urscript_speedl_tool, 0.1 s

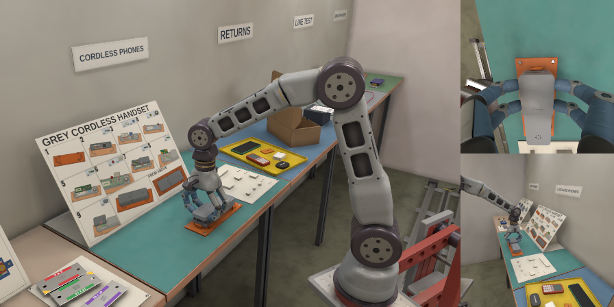R -62 630 961, 0 100 -4, -83 2 55, 47, tips 18 -32 134, 18 31 132, -18 31 132, -18 -32 132. Base. Camera 1467, 1 41 91, 100 -2 0

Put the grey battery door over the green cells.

speedl(in_tool([-0.006, -0.001, 0.022, 0.00, 0.00, 0.00]), a=5)
rq_move(190)
set_thumb([0.000, 0.000, 0.000])
set_index([0.000, 0.000, 0.000])
set_middle([0.000, 0.000, 0.000])
set_ring([0.000, 0.000, 0.000])
set_base([0.000, 0.000, 0.00])
